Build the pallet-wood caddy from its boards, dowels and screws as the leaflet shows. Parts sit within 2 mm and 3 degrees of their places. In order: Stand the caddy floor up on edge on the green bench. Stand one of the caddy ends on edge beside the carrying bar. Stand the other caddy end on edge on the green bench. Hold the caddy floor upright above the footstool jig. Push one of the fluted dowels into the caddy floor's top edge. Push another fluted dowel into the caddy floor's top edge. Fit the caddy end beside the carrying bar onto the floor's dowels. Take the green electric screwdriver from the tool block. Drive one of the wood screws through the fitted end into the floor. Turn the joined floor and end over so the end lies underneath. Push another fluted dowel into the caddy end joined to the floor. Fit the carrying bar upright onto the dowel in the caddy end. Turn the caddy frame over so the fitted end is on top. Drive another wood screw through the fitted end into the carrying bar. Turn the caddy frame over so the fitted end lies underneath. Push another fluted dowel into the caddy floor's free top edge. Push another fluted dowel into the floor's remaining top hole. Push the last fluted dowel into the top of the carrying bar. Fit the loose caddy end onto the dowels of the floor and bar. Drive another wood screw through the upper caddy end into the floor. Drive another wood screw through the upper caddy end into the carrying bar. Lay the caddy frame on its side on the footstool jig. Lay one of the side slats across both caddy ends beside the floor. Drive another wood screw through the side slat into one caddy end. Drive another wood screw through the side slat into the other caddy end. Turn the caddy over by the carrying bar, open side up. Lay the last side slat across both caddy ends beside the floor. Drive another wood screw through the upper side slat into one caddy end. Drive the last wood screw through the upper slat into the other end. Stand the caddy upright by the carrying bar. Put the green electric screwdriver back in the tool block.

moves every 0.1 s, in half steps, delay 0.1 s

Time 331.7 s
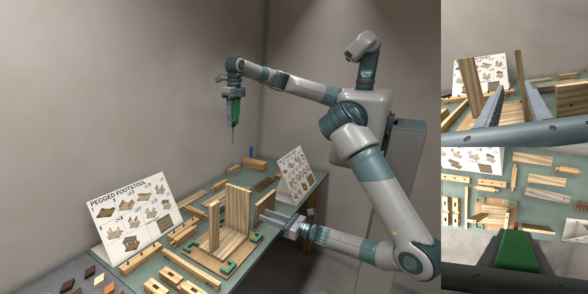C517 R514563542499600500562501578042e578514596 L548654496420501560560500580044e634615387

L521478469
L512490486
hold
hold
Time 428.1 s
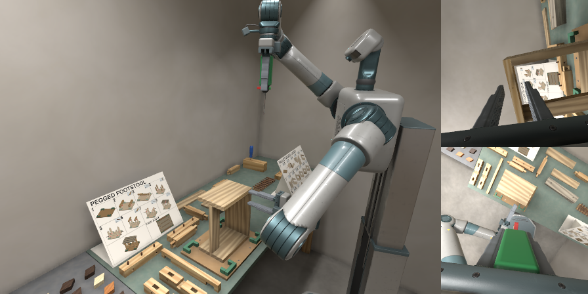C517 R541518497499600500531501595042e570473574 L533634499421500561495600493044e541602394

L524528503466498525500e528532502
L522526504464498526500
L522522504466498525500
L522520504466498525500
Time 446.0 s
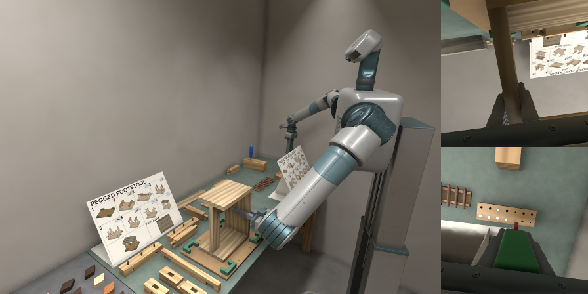C517 R637659714499600500561500580042e682545658 L518665528421499561439500421018e544619421

R501534497
R501528497
R501520497500498500500
R501514497
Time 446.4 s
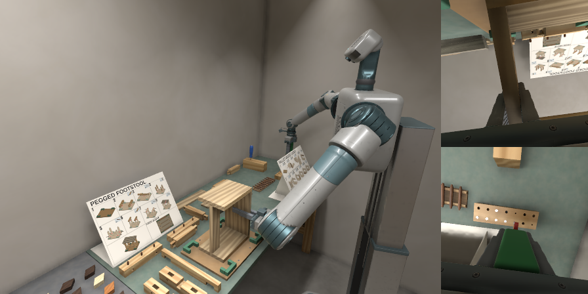C517 R637666714499600500560500580042e677546659 L518665528421499561439500421018e544619421

R499510498
R499508498
R499504496
R500502494
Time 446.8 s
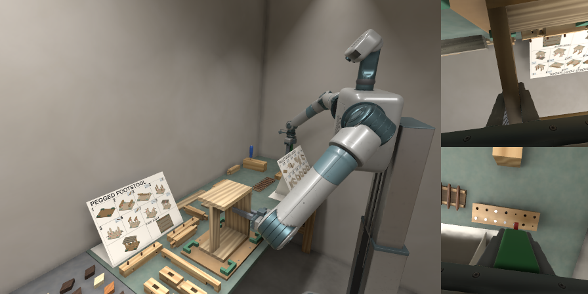C517 R636669714500600500560500580042e675547660 L518665528421499561439500421018e544619421

R502502493
R505502494
R507502496
R506502498
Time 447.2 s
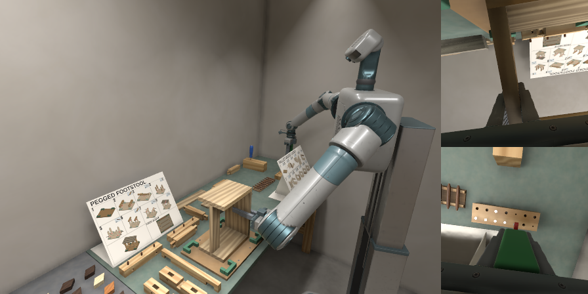C517 R636669714499600501560500580042e675547660 L518665528421499561439500421018e544619421

R504502501
R501502502
R500500500
R501498496
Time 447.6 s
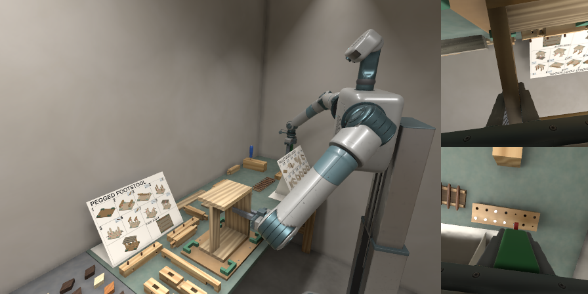C517 R637669715499600500560501580042e674548660 L518665528421499561439500421018e544619421

R502494493
R505488494
R503482495
R503476497
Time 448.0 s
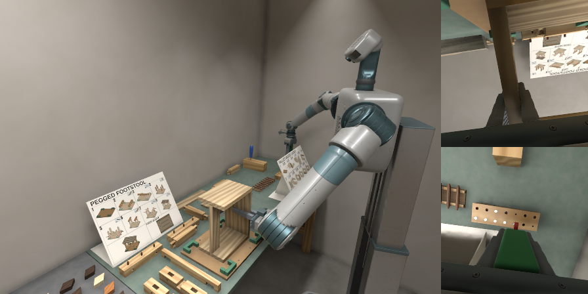C517 R636669714500600500560500580042e675547660 L518665528421499561439500421018e544619421

R503474495
R501474496
R501476497
R501476497
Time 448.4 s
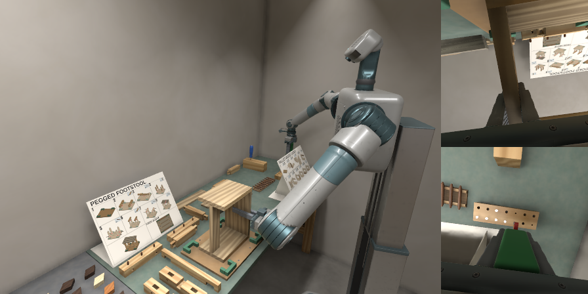C517 R637665714500600500560500580042e678546659 L518665528421499561439500421018e544619421

R501472497
R499468498
R499462496
R501458497
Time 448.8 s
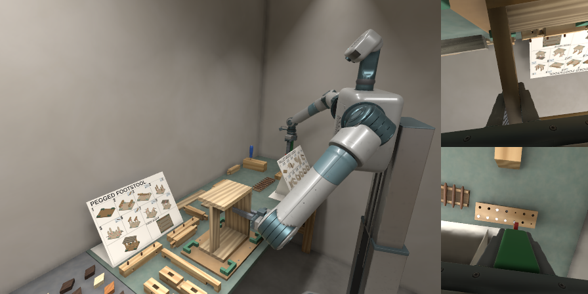C517 R637661714499600500560500580042e681545658 L518665528421499561439500421018e544619421

R503460497
R503468497
hold
R501488497
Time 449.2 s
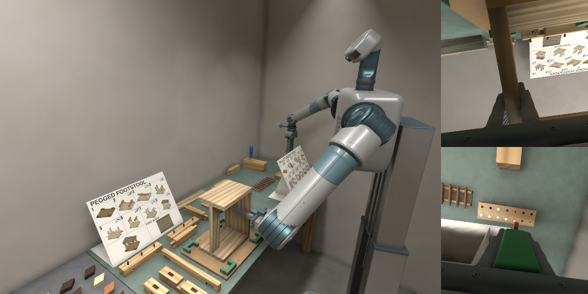C517 R637655714499600500560500580042e684544658 L518665528421499561439500421018e544619421

hold
hold
hold
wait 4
R503502497
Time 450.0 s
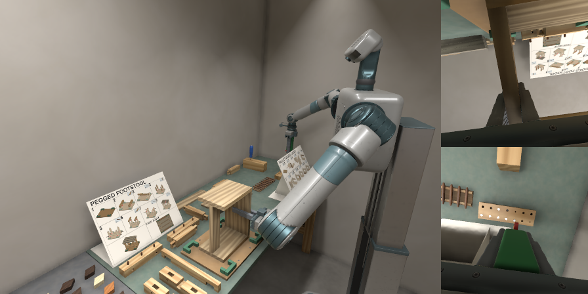C517 R637655714499600500560500580042e684544658 L518665528421499561439500421018e544619421

R503510497
R503522497
R501532497500502500500
R501540496
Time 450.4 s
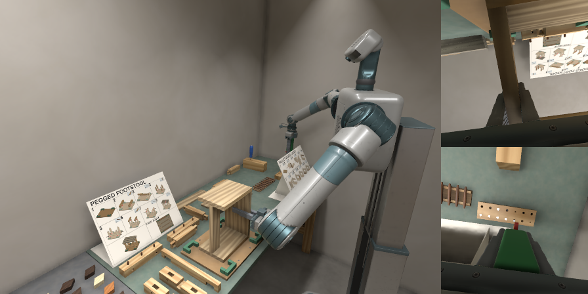C517 R637658714499600500560500580042e683544658 L518665528421499561439500421018e544619421

R501540496
R503534497
R501528497
R501520497
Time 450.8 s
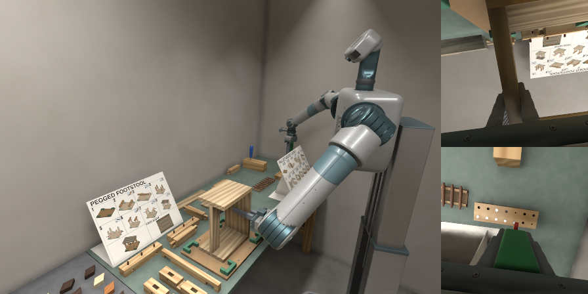C517 R637666714500600500560500580042e678546659 L518665528421499561439500421018e544619421

R501514497
R499510496
R499508496
R499506496
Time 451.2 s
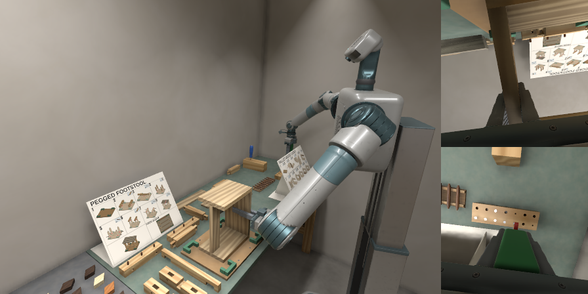C517 R637668714500600500561500580042e675547660 L518665528421499561439500421018e544619421

R499506496
R501506496
R505506494
R508506498
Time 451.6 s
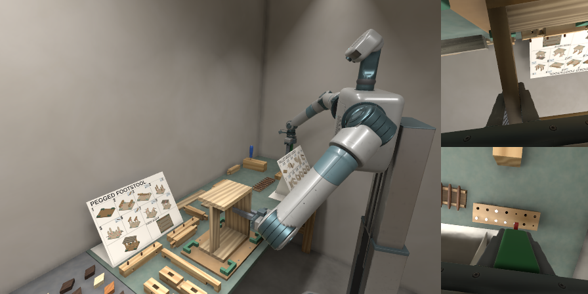C517 R637668714500600500561500580042e675547660 L518665528421499561439500421018e544619421

R509506501
R506506505502500499500
R502506506
R501506502
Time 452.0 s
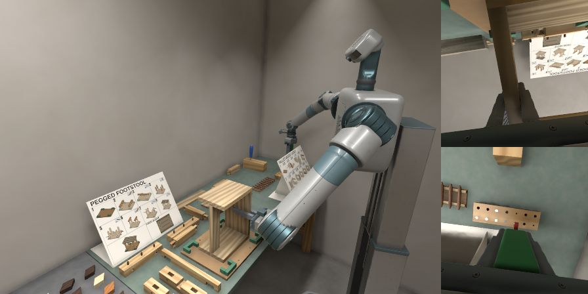C517 R637668714499600499560502580042e675547660 L518665528421499561439500421018e544619421

R500504500
R501500497
R504496499
R504488499
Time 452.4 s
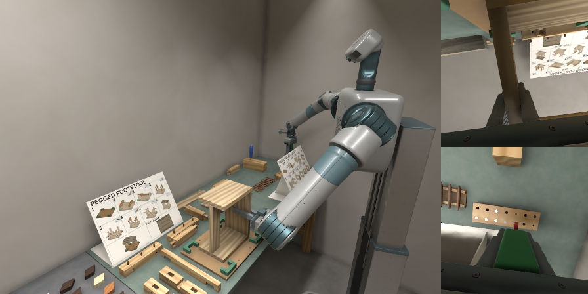C517 R637668714499600500560501580042e675547660 L518665528421499561439500421018e544619421

R504482499
R503476497
R501474496
R501474496
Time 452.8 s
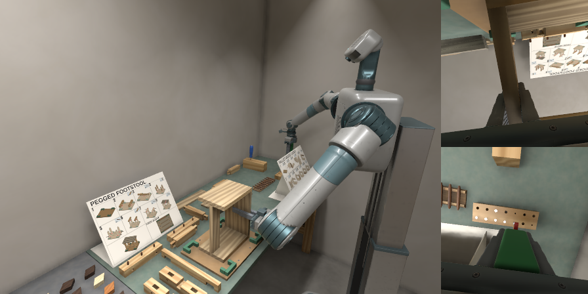C517 R637666714499600500560500580042e677546659 L518665528421499561439500421018e544619421

R501474497
R501472497
R501470497
R503462495
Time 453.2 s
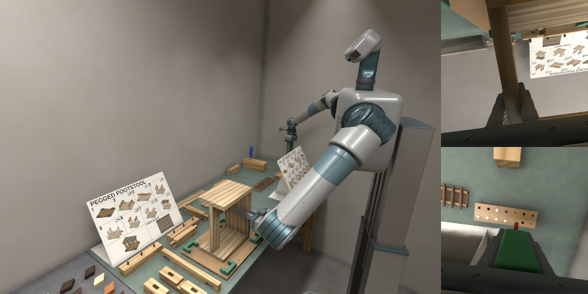C517 R637662714500600500560500580042e680545659 L518665528421499561439500421018e544619421

R501456496
R501458497
R501468497
R501480497
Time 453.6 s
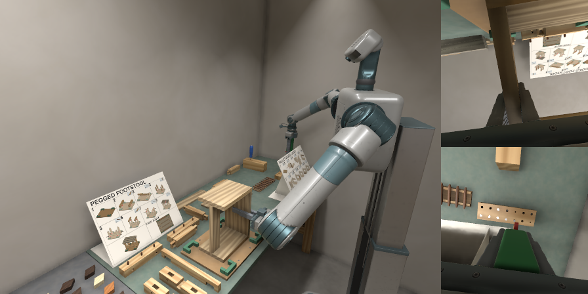C517 R637656714499600500560500580042e683543658 L518665528421499561439500421018e544619421

hold
hold
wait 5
R501502497
R501510497
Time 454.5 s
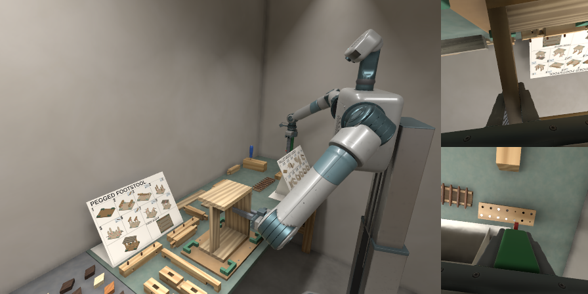C517 R637655714499600500560500580042e684543658 L518665528421499561439500421018e544619421

R501522497
R501532497
R501538497
R499540498
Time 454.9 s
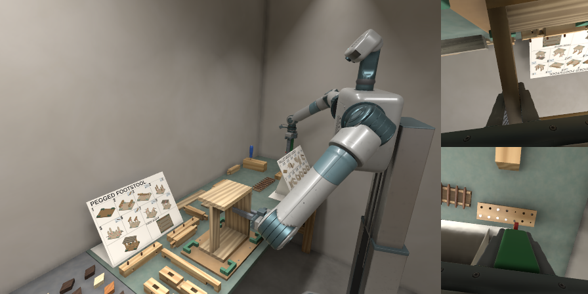C517 R637659714500600500560500580042e681544658 L518665528421499561439500421018e544619421

R502534499
R499528498
R501520497
R501514497
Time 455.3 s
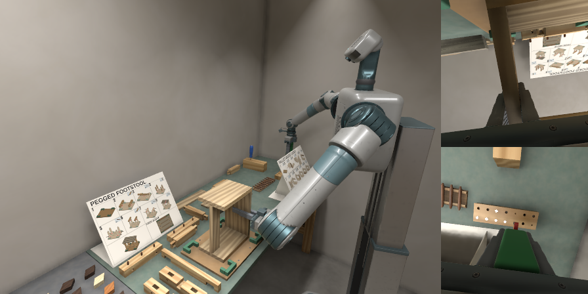C517 R637667715499600500561500580042e676547660 L518665528421499561439500421018e544619421

R499510498
R499508498
R499506496
hold
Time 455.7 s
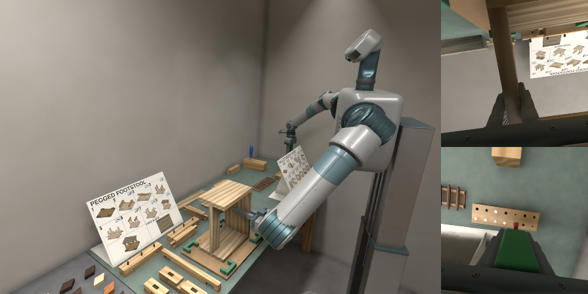C517 R636669715499600500561500580042e675547660 L518665528421499561439500421018e544619421

R502506493
R505504494
R507502496
R506502500
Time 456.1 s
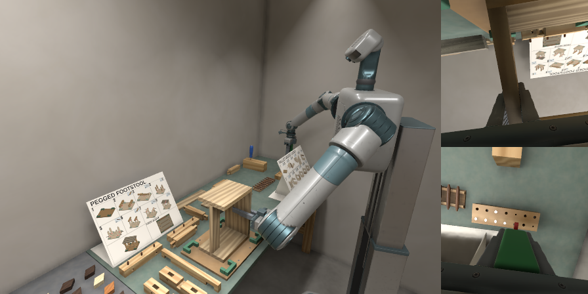C517 R636669714499600500560500580042e675547660 L518665528421499561439500421018e544619421

R504502501
R501502502
R500500500
hold
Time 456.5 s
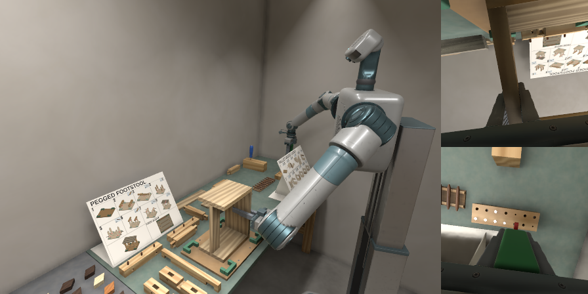C517 R637669715499600500560501580042e674548660 L518665528421499561439500421018e544619421

R503494495
R503490495
R503482495
R503476497
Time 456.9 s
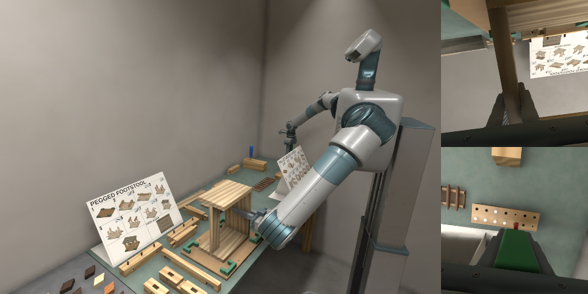C517 R637669715499600500560500580042e675547660 L518665528421499561439500421018e544619421

R503474497
R501474496
R501474496
R501474497
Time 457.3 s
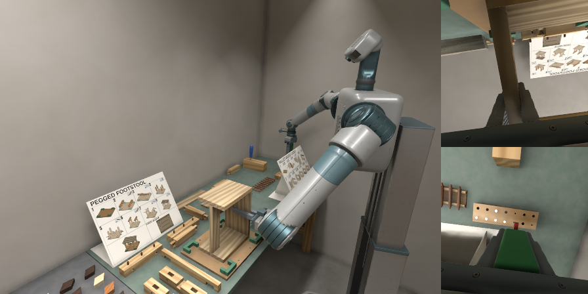C517 R637666714499600500560500580042e677546659 L518665528421499561439500421018e544619421

R501472497
R501470497
R501462496
R501458497
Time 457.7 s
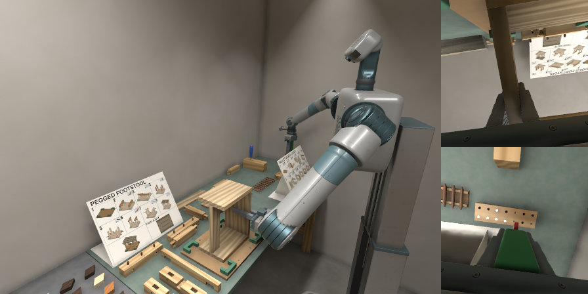C517 R637661714499600500560500580042e681544659 L518665528421499561439500421018e544619421

R501460497
R499468498
hold
hold
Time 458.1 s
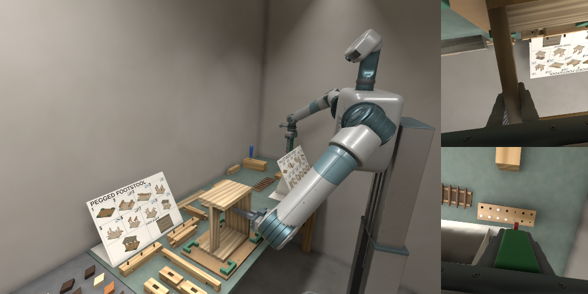C517 R637656714500600500560500580042e683543658 L518665528421499561439500421018e544619421

hold
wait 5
R503500495
R503508495
R501522496
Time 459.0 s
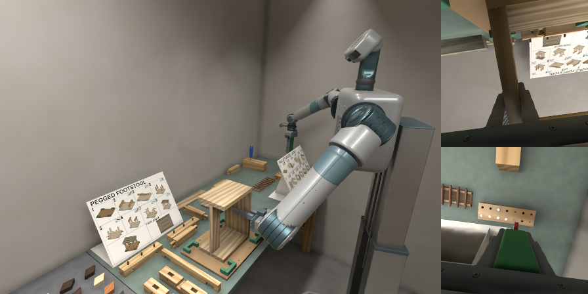C517 R637656714500600500560500580042e683543658 L518665528421499561439500421018e544619421

R501532497
R501540496
R501540496
R501534496
